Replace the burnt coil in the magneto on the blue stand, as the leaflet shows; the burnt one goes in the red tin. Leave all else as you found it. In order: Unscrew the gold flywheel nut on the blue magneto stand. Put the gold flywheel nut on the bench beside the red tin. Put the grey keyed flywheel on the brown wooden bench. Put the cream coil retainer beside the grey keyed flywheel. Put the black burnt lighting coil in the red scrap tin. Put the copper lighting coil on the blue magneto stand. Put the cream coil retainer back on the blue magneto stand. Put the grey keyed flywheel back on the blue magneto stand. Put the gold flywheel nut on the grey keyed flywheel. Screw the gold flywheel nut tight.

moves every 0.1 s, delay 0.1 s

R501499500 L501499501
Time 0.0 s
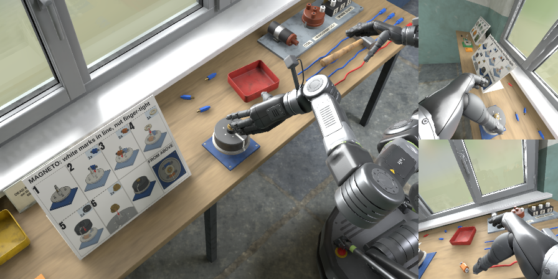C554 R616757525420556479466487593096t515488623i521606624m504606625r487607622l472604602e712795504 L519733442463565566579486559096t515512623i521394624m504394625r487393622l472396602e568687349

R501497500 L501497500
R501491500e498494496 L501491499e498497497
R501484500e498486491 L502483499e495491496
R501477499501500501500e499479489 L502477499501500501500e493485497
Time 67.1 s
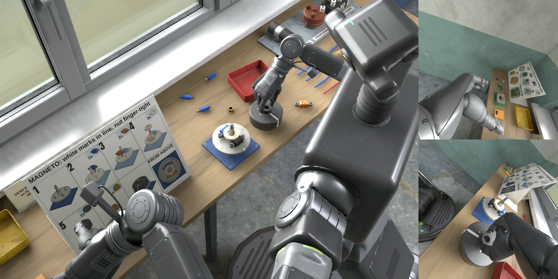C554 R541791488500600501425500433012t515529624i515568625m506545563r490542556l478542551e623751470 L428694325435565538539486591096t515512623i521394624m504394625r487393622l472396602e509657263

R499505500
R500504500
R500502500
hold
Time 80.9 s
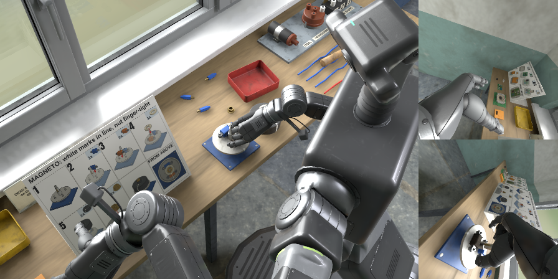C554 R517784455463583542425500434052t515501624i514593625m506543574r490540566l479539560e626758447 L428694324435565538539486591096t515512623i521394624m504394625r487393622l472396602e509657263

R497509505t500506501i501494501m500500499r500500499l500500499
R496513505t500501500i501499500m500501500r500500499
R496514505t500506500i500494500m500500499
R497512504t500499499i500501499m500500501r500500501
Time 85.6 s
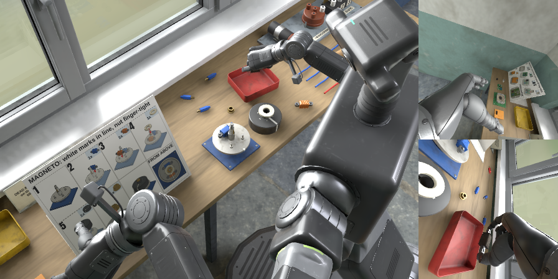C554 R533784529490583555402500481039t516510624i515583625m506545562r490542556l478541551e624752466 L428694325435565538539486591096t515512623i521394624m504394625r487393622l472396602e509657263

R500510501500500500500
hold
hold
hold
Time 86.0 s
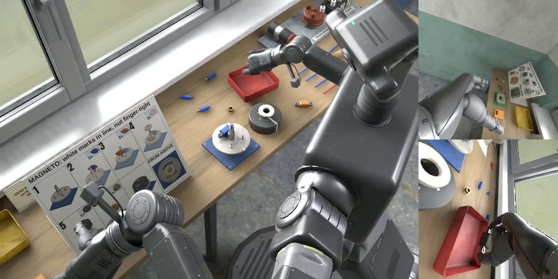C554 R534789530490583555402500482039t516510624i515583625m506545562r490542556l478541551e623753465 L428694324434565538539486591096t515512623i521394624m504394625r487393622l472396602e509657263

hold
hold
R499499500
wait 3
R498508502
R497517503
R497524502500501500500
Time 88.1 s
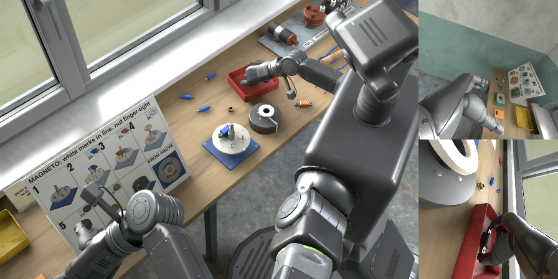C554 R533804531491583555401500483039t515510624i515583625m506545562r490543556l478542551e620755463 L428694324434565538539486591096t515512623i521394624m504394625r487393622l472396602e509657263

Rt500499500i500501500
Rt500498500i500502500
Rt500498500i500502500
Rt500494500i500506500m500499502r500499501l500499501
Rt500493500i500507500m500499505r500498504l500500503
Rt500495500m500499506r500499503l500499504
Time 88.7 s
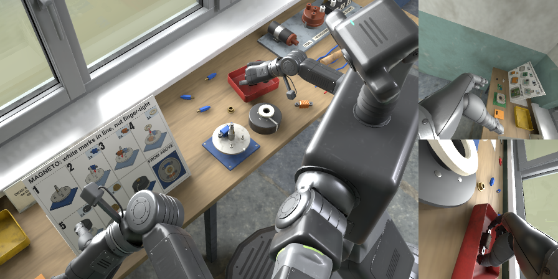C554 R533804531491583555401500483048t515504625i515589625m506545563r490542557l478542552e620755463 L428694324435565538539486591096t515512623i521394624m504394625r487393622l472396602e509657263

Rm500500506r500499507l501498506
Rm500500506r500499505
Rm500499505r500499505l500499502
R500498501l500500502
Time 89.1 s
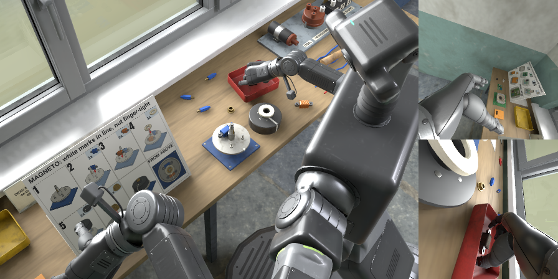C554 R533804531491583555401500483052t515501625i515592625m506544571r490540564l478540558e620755463 L428694324435565538539486591096t515512623i521394624m504394625r487393622l472396602e509657263

R500489501m500500502r500500502
R500477501
R499468501l501499501
R501465499
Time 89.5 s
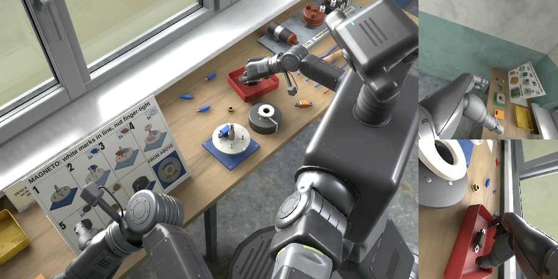C554 R533798531490583555401500483052t515501625i515592625m506544574r490540566l478540559e621755463 L428694324435565538539486591096t515512623i521394624m504394625r487393622l472396602e509657263

R513466492500501500500
R526472483500502500500e525495485
R537484476500504500500e532496471
R544494471500505500500e537494461
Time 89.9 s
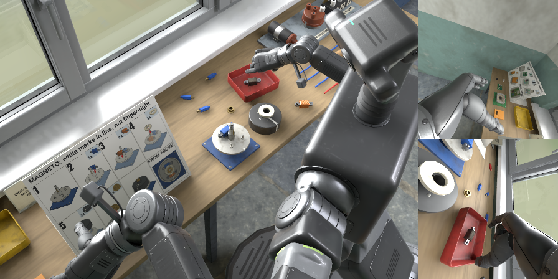C554 R540784526491583556401500485052t515501625i515592625m506544574r490540566l479539560e628752462 L428694325435565538539486591096t515512623i521394624m504394625r487393622l472396602e509657263

R547499469500505499500e538490456
R547501469499505499500e536485454
R547502470499505500500e535480451
R545504471500505500500
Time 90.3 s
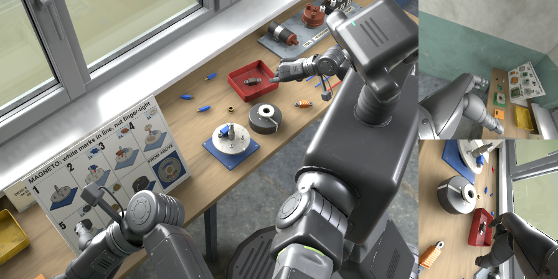C554 R560784512496583556400500492052t515501625i515592625m506544574r490540566l479539560e644748444 L428694324434565538539486591096t515512623i521394624m504394625r487393622l472396602e509657263

R539515474500504499500
R532527479500503499500
R518529489500502500500
R507525497
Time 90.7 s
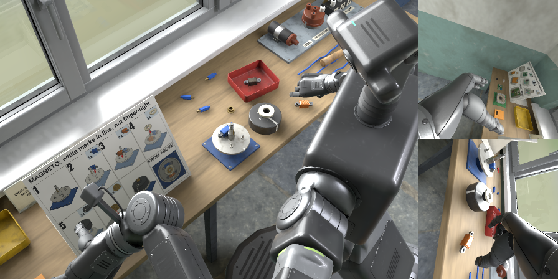C554 R576791501499583556400500498052t515501625i515592625m506544574r490540566l479539560e654739426 L428694324434565538539486591096t515512623i521394624m504394625r487393622l472396602e509657263

R501515500
hold
hold
hold
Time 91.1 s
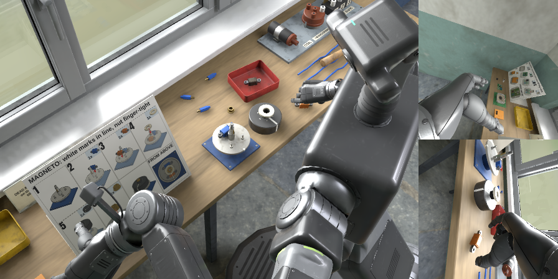C554 R577796501499583556400500498052t515501625i515592625m506544574r490540566l479539560e654739424 L428694324435565538539486591096t515512623i521394624m504394625r487393622l472396602e508657263

hold
hold
hold
R499504504i500499500
R499509506500499500500t500505500i500494500m500500499r500500499l500501499
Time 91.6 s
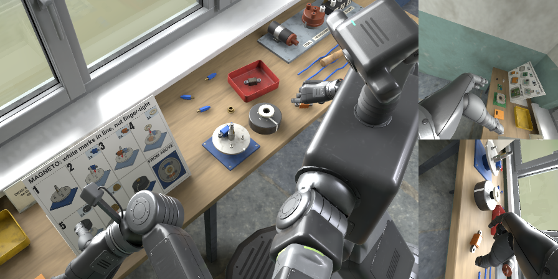C554 R577796501499583556400500498052t515501625i515592625m506544574r490540566l479539560e654739424 L428694324435565538539486591096t515512623i521394624m504394625r487393622l472396602e509657263

R499513507t500501500i500498500m500499500r499500500l500501500
R499514507500499500500t500502500i500497500r499500500e498503508
R499512505i500502500m500500501e498503505
R499509502e499501503
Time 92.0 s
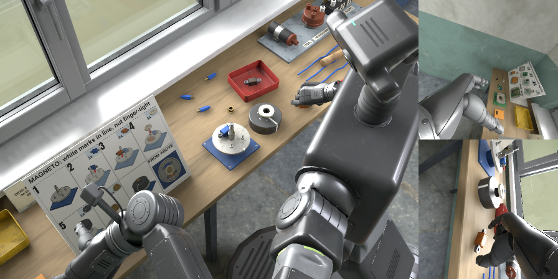C554 R577802503498583556400500497048t515503625i515589625m506543574r489540566l479540560e654740427 L428694324435565538539486591096t515512623i521394624m504394625r487393622l472396602e509657263

R500508501r501500500l500499500e499500502
R500507501e499501501
R500504501e499501500
hold
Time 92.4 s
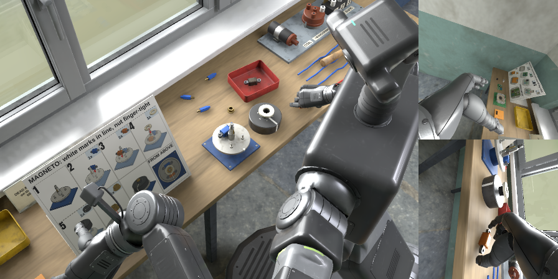C554 R577805504498583556400500497049t515503625i515590625m506544575r490540566l478539560e653740428 L428694324435565538539486591096t515512623i521394624m504394625r487393622l472396602e509657263

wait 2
Rt500504500i500495500
hold
Ri500495500
Rt500504500i500495500
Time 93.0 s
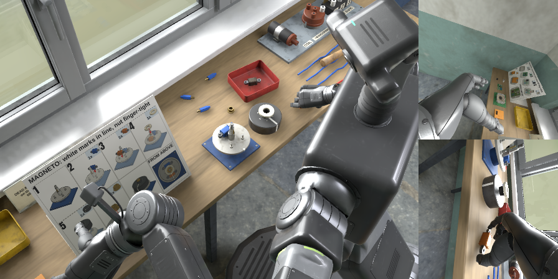C554 R577805504498583556400500497043t515507625i515585625m506544575r490540566l478539560e653740428 L428694324435565538539486591096t515512623i521394624m504394625r487393622l472396602e509657263

Ri500495500
Rt500503500i499500500
Rt500502500i500497500m500500499
Rt500507500i500492500m500500497r500500498l501501498
Rt500511499i501486499r500500497
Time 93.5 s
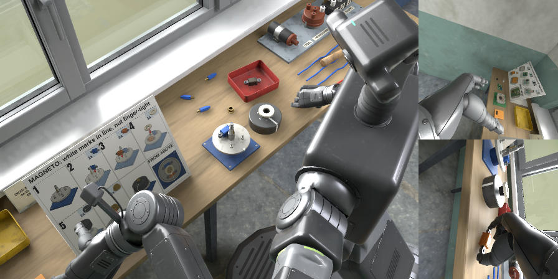C554 R577805504498583556400500497040t515508625i515584625m506544574r490540566l478539560e653740428 L428694324435565538539486591096t515512623i521394624m504394625r487393622l472396602e509657263

Rt500512499m500500497l501501497
Rt501514499i502486499m500500497r500500497
Ri501486499m500500497r500500497l500500498
Rm500500497l500500498
Rm500500497r500500497l500500498
hold
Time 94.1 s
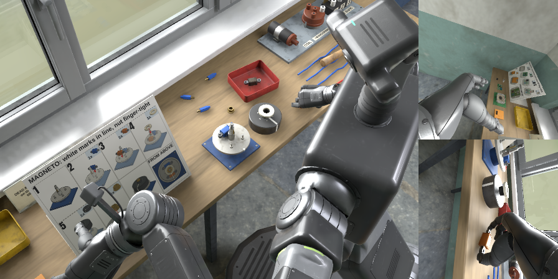C554 R577805504498583556400500497039t515509624i515582625m506544568r491540561l479540555e653740428 L428694324435565538539486591096t515512623i521394624m504394625r487393622l472396602e509657263

R499496501t500514499m500500497r500500497l500501498
R499489501
R499478501m500500497r499501498l500501498
R500467500
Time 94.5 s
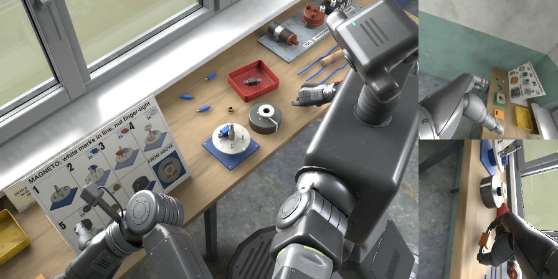C554 R577802504498583556400500497039t515509624i515582626m506544565r491540558l479541553e653740428 L428694324435565538539486591096t515512623i521394624m504394625r487393622l472396602e509657263

R494460496500498500500
R484458489500494500500m500501499r500501499l500501499e504495501
R474465481499491499500
R466474475499489500500
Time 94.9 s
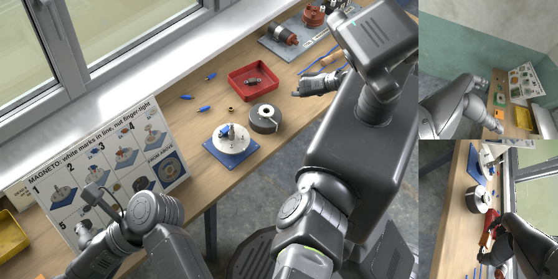C554 R572786500495583556400500491039t515509624i515582626m506544563r490541557l478542552e656737428 L428694324434565538539486591096t515512623i521394624m504394625r487393622l472396602e509657263

R462483471500488500500r500502499
R460488469500487500500
R460489469500486500500e484516512
R460489470500486500500
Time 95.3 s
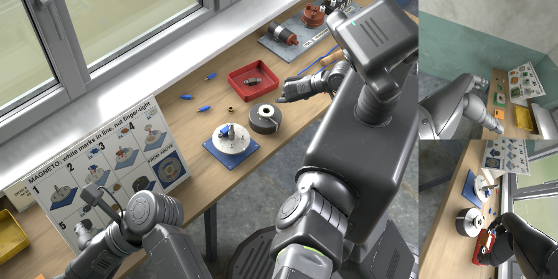C554 R556779488486583554404501473039t515509624i515582626m506545563r490543556l478542551e652741432 L428694324435565538539486591096t515512623i521394624m504394625r487393622l472396602e509657263

R459489469499486500500
R460490469499487500500
R460490470499487500500e469520515
R460489470499487500500e465521514
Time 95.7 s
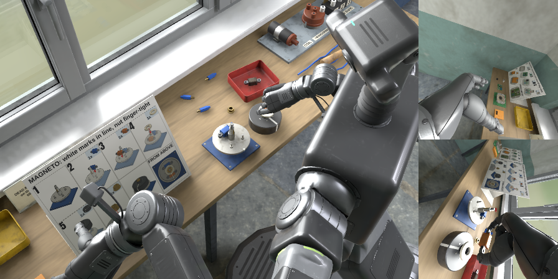C554 R538775474475583550411501455039t515509624i515582626m506545563r490543556l478542551e642750439 L428694324435565538539486591096t515512623i521394624m504394625r487393622l472396602e509657263

R459490469499486501500e461520515
R459492469500486500500e459518515
R466503475500488500500e468513508
R476521483499492500500
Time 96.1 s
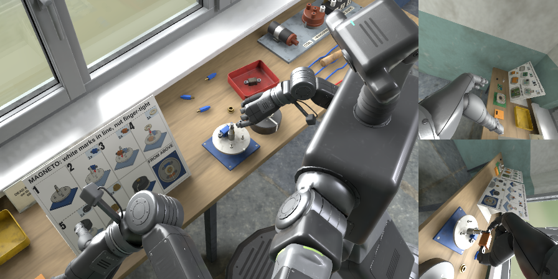C554 R520771461466582545421501438039t515509624i515582626m506545563r490543556l478542551e626758445 L428694324435565538539486591096t515512623i521394624m504394625r487393622l472396602e509657263

R487534491499495500500
R495533497499498501500
R500527500
R501520501
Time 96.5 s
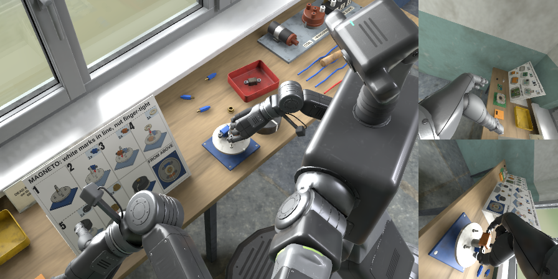C554 R515784457463583542425501434039t515509624i515582626m506545563r490543556l478542551e622760444 L428694324435565538539486591096t515512623i521394624m504394625r487393622l472396602e509657263

R500513501
R500506501t499513499i502486499e501500496
hold
hold
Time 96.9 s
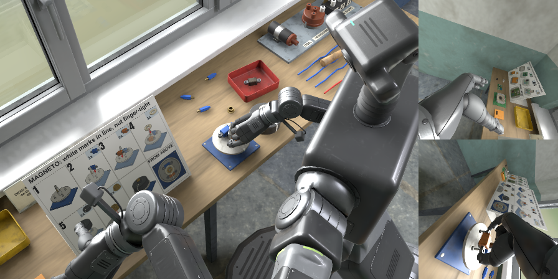C554 R515789457463583542425500434039t515509624i515582626m506545563r490543556l478542551e624759443 L428694324435565538539486591096t515512623i521394624m504394625r487393622l472396602e509657263

hold
hold
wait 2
R500500501500500501500
R500502500501501503500t501514499
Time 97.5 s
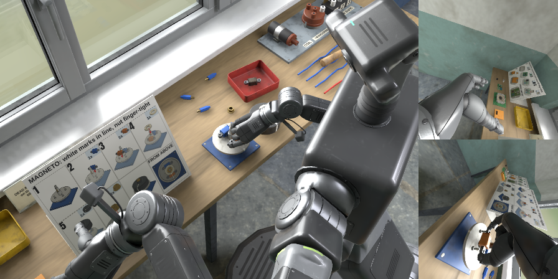C554 R516789457463583542425500434039t514509624i516582626m506545563r490543556l478542551e624759443 L428694324435565538539486591096t515512623i521394624m504394625r487393622l472396602e509657263

R500504500501502504500
R500504500
R500504501
R500504501
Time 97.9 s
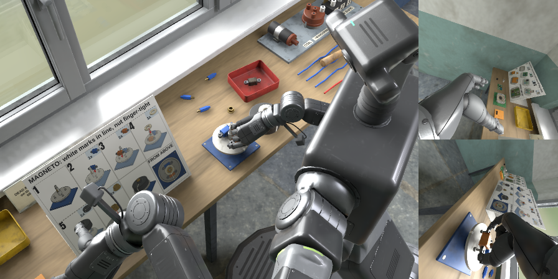C554 R516790457461581544424498435039t514509624i516582626m506545563r490543556l478542551e626759440 L428694324435565538539486591096t515512623i521394624m504394625r487393622l472396602e509657263

R500504501
R500504501t502514499i500486498
R500505501
R500505501
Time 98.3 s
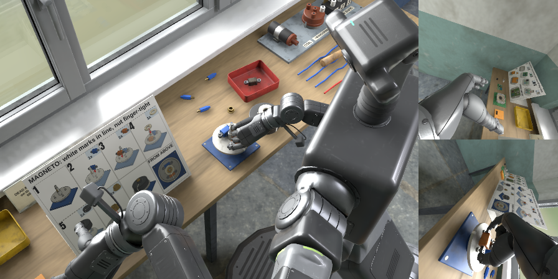C554 R516792457461581544424498435039t515509624i516582626m506545563r490543556l478542551e627759440 L428694324435565538539486591096t515512623i521394624m504394625r487393622l472396602e509657263

R500503501
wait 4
R500501502
hold
hold
Rt501510500i501490500
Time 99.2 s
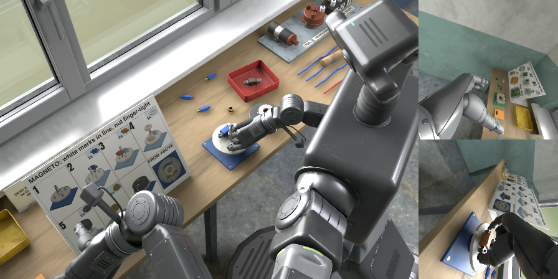C554 R516793457460581544424498435039t515509624i515582625m506545563r490543556l478542551e627759441 L428694324435565538539486591096t515512623i521394624m504394625r487393622l472396602e509657263

Rt500503500i500496500
Rt500499500i500501500
Rt500498500i500501500
Rt500498500i500501500
Rt500497500i500502500
Rt500495500i500506500m500500502r500499501l500499501
Rt500495500i500507500m500499506r500499502l500500503
